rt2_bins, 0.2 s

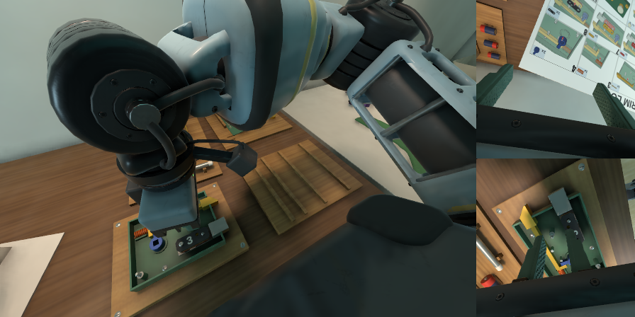R 363 -18 80, 0 -1 -100, -98 22 -1, 28. L 396 300 317, 42 0 -91, 0 100 0, 110. Base. Head -27 48. Camera 229 -36 337, 60 -31 -74, -45 -89 0

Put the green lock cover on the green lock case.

0 154 109 132 127 127 70 190 128 128 128 128 128 128 0 128 128 128 128 128
